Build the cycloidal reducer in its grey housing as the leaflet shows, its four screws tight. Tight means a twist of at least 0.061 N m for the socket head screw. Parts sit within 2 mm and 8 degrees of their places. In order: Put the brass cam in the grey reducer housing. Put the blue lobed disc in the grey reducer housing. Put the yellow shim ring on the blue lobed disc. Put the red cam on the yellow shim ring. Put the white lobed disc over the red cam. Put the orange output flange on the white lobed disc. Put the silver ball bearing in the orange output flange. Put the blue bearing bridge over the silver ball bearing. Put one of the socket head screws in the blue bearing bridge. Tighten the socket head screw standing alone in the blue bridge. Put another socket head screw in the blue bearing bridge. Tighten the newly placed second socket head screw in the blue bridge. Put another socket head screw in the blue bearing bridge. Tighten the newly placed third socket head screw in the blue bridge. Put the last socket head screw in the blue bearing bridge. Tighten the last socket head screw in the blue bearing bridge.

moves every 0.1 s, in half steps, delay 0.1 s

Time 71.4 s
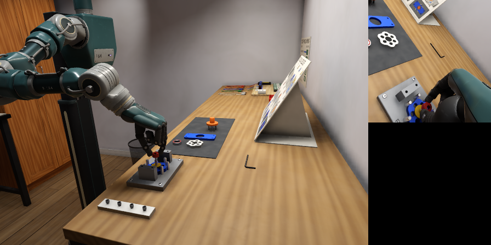C517 R476563395502600499599498512004t515535624i516563626m507544567r490541559l478541554e373514413

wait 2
R499502503499500498500
R499506503500502496500
R499510503499504494500
R498508501499504494500
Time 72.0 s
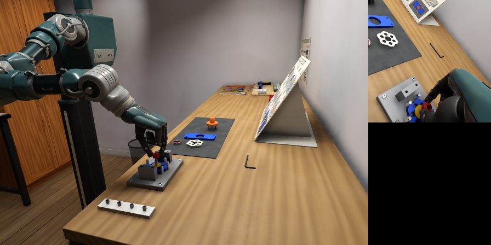C517 R476564395504600499599497511004t515535624i516563626m507544567r490541560l478541554e373514414

R498504501
R499504503
R499506503
R499508503
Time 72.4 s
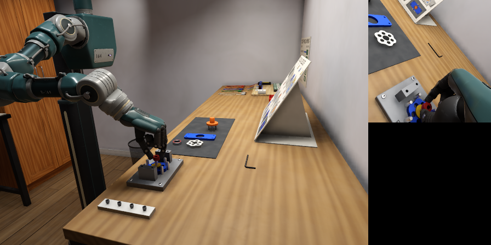C517 R476565395506600499599494510004t515535624i516563626m507544567r490541560l478541554e371515414

R499508503
R499508503
R499508503
R499508503
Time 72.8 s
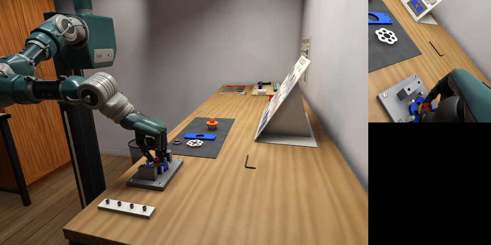C517 R476567395506600499599494510004t515535624i516563626m507544567r490541560l478541554e372516415

R499506503
R499504503
R499502503
hold
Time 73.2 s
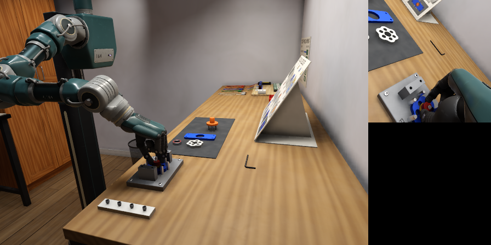C517 R476569395506600499599494510004t515535624i516563626m507544567r490541560l478541554e372516415

Ri500493498m500500501
Ri501492498
Rt500503499i500496499
Rt500501500i501500500m500500499
Rt500499500i500501500
Rt500499500i500502500
Rt500498500i499502500
Rt500497500i500503500
Rt500494500m500500502r500500502l500500502
Rm499499505r500498503l501498503
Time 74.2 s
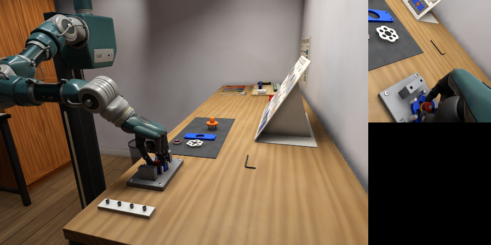C517 R476569395506600499599494510009t515531624i515566626m507544567r490541560l478541554e372516415

Rm499500505r500499504
Ri500499499m500500504r500499503l501499503
R499494503m500500502
R499486503m500500502r500500502
